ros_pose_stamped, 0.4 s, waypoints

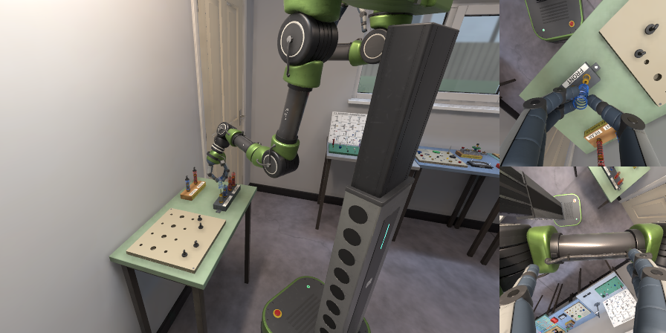R 249 -232 1642, 0 0 -100, 100 0 0, 126, tips 0 -75 146, 12 74 147, -12 74 147. L 498 257 992, -3 -10 -99, 24 97 -11, 11, tips 0 14 145, 12 -13 147, -12 -15 146. Base. Camera -365 775 1537, 70 -57 -43, -63 -78 2
right_pose: {position: {x: 0.2494, y: -0.2318, z: 1.6420}, orientation: {x: -0.707, y: -0.707, z: 0.001, w: 0.001}}
right_gripper: {position: 0.1261}
right_thumb: {thumb_x: 0.0000, thumb_y: -0.0748, thumb_z: 0.1456}
right_index: {index_x: 0.0115, index_y: 0.0736, index_z: 0.1467}
right_middle: {middle_x: -0.0115, middle_y: 0.0736, middle_z: 0.1467}
left_pose: {position: {x: 0.4983, y: 0.2574, z: 0.9923}, orientation: {x: -0.122, y: -0.991, z: 0.052, w: 0.011}}
left_gripper: {position: 0.0113}
left_thumb: {thumb_x: 0.0000, thumb_y: 0.0141, thumb_z: 0.1451}
left_index: {index_x: 0.0115, index_y: -0.0133, index_z: 0.1466}
left_middle: {middle_x: -0.0115, middle_y: -0.0152, middle_z: 0.1461}
base: {forward: 0.0000, left: 0.0000, turn_left: 0.000}

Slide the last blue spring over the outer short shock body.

right_pose: {position: {x: 0.2494, y: -0.2320, z: 1.6419}, orientation: {x: -0.707, y: -0.707, z: 0.001, w: 0.001}}
left_pose: {position: {x: 0.4983, y: 0.2573, z: 0.9681}, orientation: {x: -0.121, y: -0.991, z: 0.047, w: 0.015}}
left_gripper: {position: 0.0000}
left_thumb: {thumb_x: 0.0000, thumb_y: 0.0084, thumb_z: 0.1430}
left_index: {index_x: 0.0115, index_y: -0.0095, index_z: 0.1453}
left_middle: {middle_x: -0.0115, middle_y: -0.0105, middle_z: 0.1443}
base: {forward: 0.0000, left: -0.0001, turn_left: 0.000}
